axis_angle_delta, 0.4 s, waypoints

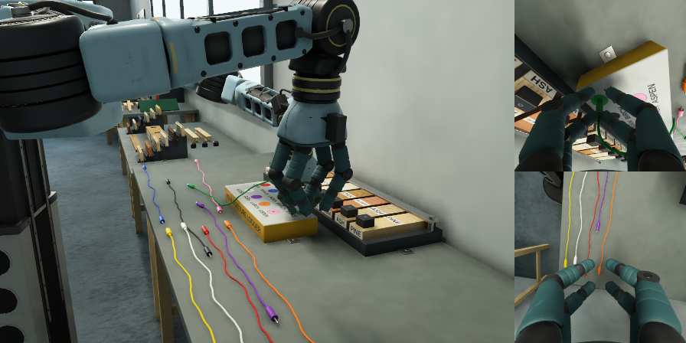R 441 -363 228, -4 8 -100, 91 42 0, 14, tips 19 -15 131, 19 15 131, -19 15 131, -19 -15 131. L 509 32 74, 9 31 -94, -96 27 -1, 13, tips 19 15 131, 19 -15 131, -19 -9 129, -19 8 129. Base. Camera 323 -903 419, 9 96 -27, 100 -10 -2

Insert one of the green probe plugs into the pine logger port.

right position: 0.2 0.0 -0.1; rotation: -0.37 0.93 -0.01 0.1; gripper: 1.4; thumb: 0.0 0.0 0.1; index: 0.0 0.0 0.0; middle: 0.0 0.1 0.0; ring: 0.0 -0.1 0.0
left position: 0.1 0.1 0.5; rotation: -0.73 0.67 0.09 1.1; gripper: 1.3; thumb: 0.0 0.0 0.0; index: 0.0 -0.1 0.0; middle: -0.3 1.0 -0.3; ring: -0.1 -0.9 -0.3
base: 0.0 0.0 0.0
